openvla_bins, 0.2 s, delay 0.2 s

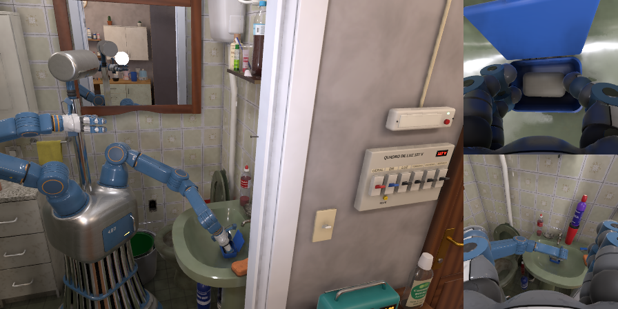R -512 -125 1157, 82 -11 56, 56 29 -77, 115, tips 0 -72 116, 15 70 117, -15 70 117. L -17 440 1503, 42 68 59, 28 53 -80, 49, tips 0 37 116, 15 -35 117, -16 -35 117. Camera 1701, 4 -93 -37

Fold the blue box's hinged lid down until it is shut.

128 128 128 128 128 128 255 128 128 128 128 128 128 128 128 128 126 119 121 142 161 149 124 128 129 128 128 128 128 128 128 128
